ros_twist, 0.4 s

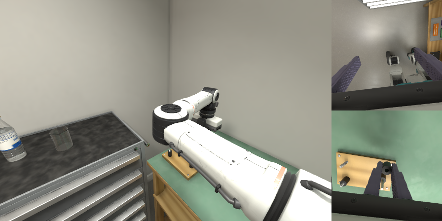R 440 -544 114, -1 0 -100, -100 -1 1, 20. L 409 163 316, 0 0 -100, 0 -100 0, 128. Base. Head -40 25. Camera 141 -59 556, 70 -58 -42, -64 -77 0

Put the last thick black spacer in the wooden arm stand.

right_twist: {linear: {x: 0.240, y: 0.066, z: 0.000}, angular: {x: -0.01, y: 0.01, z: -0.04}}
right_gripper: {position: 0.000}
left_twist: {linear: {x: 0.000, y: 0.000, z: 0.000}, angular: {x: 0.00, y: 0.00, z: 0.00}}
left_gripper: {position: 0.128}
cmd_vel: {linear: {x: 0.000, y: 0.000}, angular: {z: 0.000}}
head: {pan: 0.00, tilt: 0.00}
